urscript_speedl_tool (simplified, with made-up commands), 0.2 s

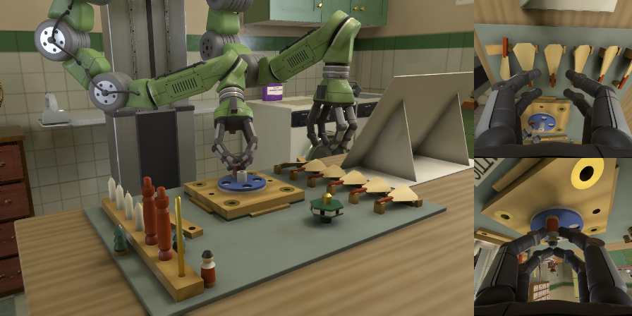R -4 224 822, 7 79 -60, 100 -1 9, 13, tips 18 -15 146, 18 15 147, -18 7 144, -18 -6 144. L 218 197 892, -6 100 -4, 54 0 -84, 38, tips 18 27 147, 18 -27 147, -18 -27 147, -18 27 147. Base. Camera 309, 0 25 97, 100 1 0

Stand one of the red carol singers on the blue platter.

right: speedl(in_tool([0.009, -0.001, 0.008, 0.00, 0.00, 0.00]), a=5)
right: rq_move(255)
right: set_thumb([0.000, 0.000, 0.000])
right: set_index([0.000, 0.000, 0.000])
right: set_middle([0.000, 0.000, 0.000])
right: set_ring([0.000, 0.000, 0.000])
left: speedl(in_tool([0.000, 0.000, 0.000, 0.00, 0.00, 0.00]), a=5)
left: rq_move(178)
left: set_thumb([0.000, 0.000, 0.000])
left: set_index([0.000, 0.000, 0.000])
left: set_middle([0.000, 0.000, 0.000])
left: set_ring([0.000, 0.000, 0.000])
set_base([0.000, 0.000, 0.00])
